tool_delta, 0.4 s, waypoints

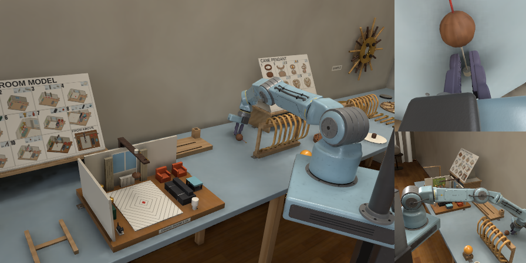R 266 697 1607, -21 95 -22, -95 -25 -20, 12. Base. Camera 702, 3 40 92, 100 -7 0

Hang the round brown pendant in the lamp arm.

R500503509500500500500 B500500500
